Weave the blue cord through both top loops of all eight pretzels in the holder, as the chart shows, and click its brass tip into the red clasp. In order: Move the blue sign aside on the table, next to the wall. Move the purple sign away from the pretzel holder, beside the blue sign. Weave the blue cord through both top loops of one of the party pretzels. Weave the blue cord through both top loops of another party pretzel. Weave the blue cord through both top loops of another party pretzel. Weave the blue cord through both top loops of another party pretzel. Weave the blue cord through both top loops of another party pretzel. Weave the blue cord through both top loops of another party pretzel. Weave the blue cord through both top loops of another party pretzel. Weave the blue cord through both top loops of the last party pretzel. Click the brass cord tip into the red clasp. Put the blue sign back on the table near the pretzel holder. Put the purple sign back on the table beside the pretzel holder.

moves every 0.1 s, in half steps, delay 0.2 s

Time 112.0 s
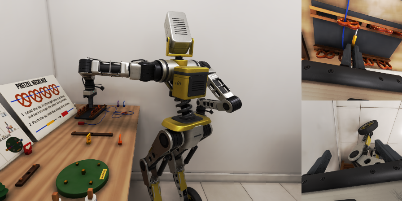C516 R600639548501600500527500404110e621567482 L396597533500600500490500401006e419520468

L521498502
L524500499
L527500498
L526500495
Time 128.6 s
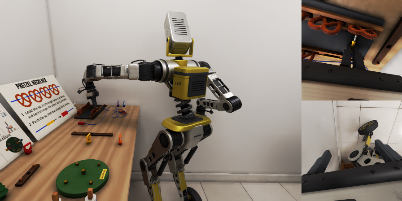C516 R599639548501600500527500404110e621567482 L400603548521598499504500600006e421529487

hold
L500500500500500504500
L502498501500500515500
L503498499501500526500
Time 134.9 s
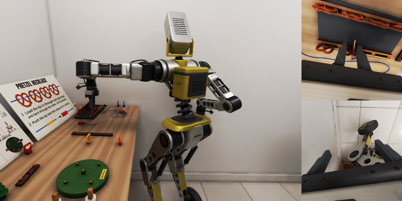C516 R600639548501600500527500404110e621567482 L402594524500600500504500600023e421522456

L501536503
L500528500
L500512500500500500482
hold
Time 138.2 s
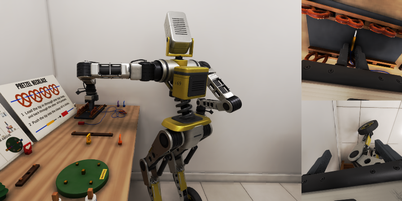C516 R600639548501600500527500404110e621567482 L401603525500600500503500600017e420524460

hold
L500500500
hold
L500498500500494500500
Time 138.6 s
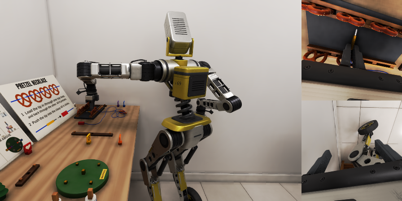C516 R600639548501600500527500404110e621567482 L401603525500600500501500600007e420524460

L497486503500462500500
L493472506500428500500
Re501500498 L491470505500412500500e500488504
L490474505500410500500
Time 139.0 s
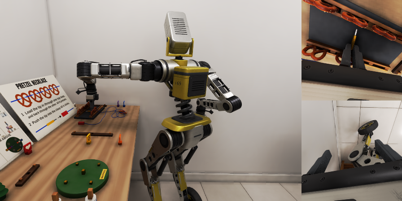C516 R600639548501600500527500404110e621567482 L401601526499600500481500598006e420524460

L490480505500410500500
L490484505500408500500
L489492502500408500500
L490498498500410500500e501496503
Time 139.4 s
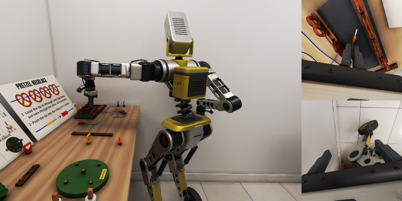C516 R600639548501600500527500404110e621567482 L399596527499600500429499571006e420522460

L489500496501410498500e501492503
L487498495500408500500
L487498495500408500500
L488500491500408500500
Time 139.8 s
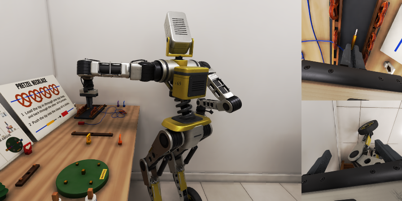C516 R600640548501600501527500404110e621567482 L396595527500600500400500510006e420521461

L489500489500408500500
L490500487500410500500
L494502489500410500500e503494493
L497504490500408500500
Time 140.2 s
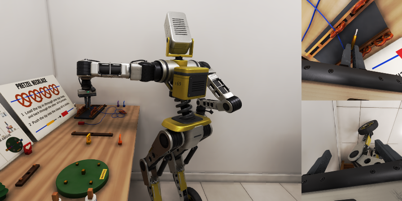C516 R600639548501600500527500404110e622567482 L394595525500600500418500443006e420522460

L500506489500408500500
L501508487500416500500
L501506492500448500500
L501502498500482500500
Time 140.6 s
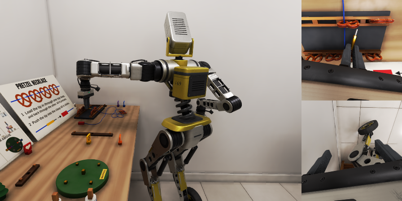C516 R600640548501600500527500404110e621567482 L393596522500600500480500402006e420522459

hold
hold
L514500501500500500500
L527498502
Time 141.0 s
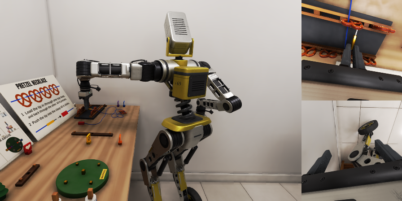C516 R600639548501600500527500404110e621567482 L393597521500600500496500400006e420522458

L530498501
L529500498500498500500
L527500498
L524500499
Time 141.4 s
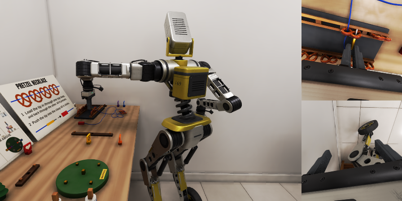C516 R600639548501600500527500404110e621567482 L398597522500600500496500400006e421522456

L518502498
L510504497
hold
L500502500500500500511
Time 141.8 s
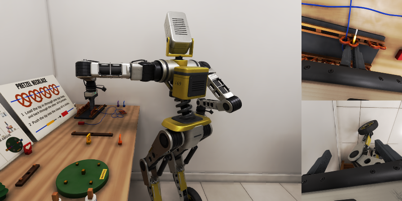C516 R600639548501600500527500404110e621567482 L403597521500600500497500400006e421522455

hold
L500500500
hold
L500496500
